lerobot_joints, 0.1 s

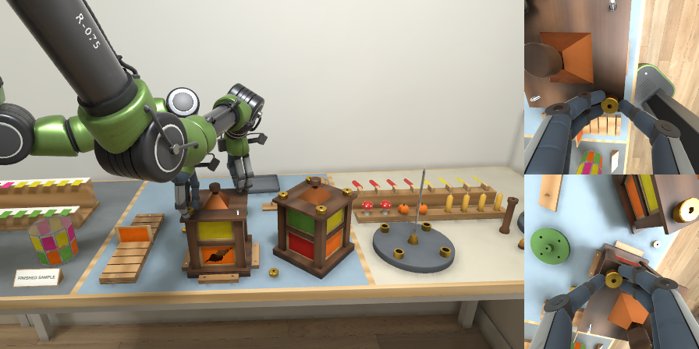R joints -17 19 73 29 -69 125, 586 -16 193, -2 -5 -100, -39 -92 6, 18, tips 0 -18 146, 12 18 147, -12 18 147. L joints -26 7 89 35 -112 71, 420 -6 193, 4 3 -100, -81 -59 -5, 19, tips 0 18 146, 12 -17 147, -12 -18 147. Torso joints 843. Base. Camera -35 -636 624, 69 60 -42, 64 -77 -4
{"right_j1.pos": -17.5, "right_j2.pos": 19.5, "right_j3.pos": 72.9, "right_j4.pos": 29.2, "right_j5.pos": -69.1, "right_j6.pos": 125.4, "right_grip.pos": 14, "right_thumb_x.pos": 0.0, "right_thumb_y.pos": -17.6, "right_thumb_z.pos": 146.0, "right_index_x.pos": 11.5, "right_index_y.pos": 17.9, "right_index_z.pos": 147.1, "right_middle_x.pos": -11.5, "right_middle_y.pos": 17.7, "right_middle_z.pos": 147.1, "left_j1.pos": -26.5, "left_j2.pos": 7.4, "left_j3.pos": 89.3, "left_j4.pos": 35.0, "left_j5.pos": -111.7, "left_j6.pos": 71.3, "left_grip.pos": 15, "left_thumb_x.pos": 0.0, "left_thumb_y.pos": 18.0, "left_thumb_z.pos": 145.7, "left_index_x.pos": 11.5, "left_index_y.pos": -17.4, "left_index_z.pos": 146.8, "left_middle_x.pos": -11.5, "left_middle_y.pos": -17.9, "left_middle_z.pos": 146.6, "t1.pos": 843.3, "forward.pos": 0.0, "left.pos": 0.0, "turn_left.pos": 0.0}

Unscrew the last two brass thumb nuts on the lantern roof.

{"right_j1.pos": -16.3, "right_j2.pos": 22.4, "right_j3.pos": 68.5, "right_j4.pos": 35.4, "right_j5.pos": -78.4, "right_j6.pos": 107.4, "right_grip.pos": 1, "right_thumb_x.pos": 0.0, "right_thumb_y.pos": -4.1, "right_thumb_z.pos": 139.4, "right_index_x.pos": 11.5, "right_index_y.pos": 6.4, "right_index_z.pos": 142.6, "right_middle_x.pos": -11.5, "right_middle_y.pos": 6.7, "right_middle_z.pos": 142.5, "left_j1.pos": -25.6, "left_j2.pos": 4.5, "left_j3.pos": 92.7, "left_j4.pos": 37.5, "left_j5.pos": -101.6, "left_j6.pos": 86.3, "left_grip.pos": 1, "left_thumb_x.pos": 0.0, "left_thumb_y.pos": 6.0, "left_thumb_z.pos": 140.6, "left_index_x.pos": 11.5, "left_index_y.pos": -8.5, "left_index_z.pos": 143.7, "left_middle_x.pos": -11.5, "left_middle_y.pos": -9.5, "left_middle_z.pos": 143.5, "t1.pos": 843.2, "forward.pos": 0.0, "left.pos": 0.0, "turn_left.pos": 0.0}
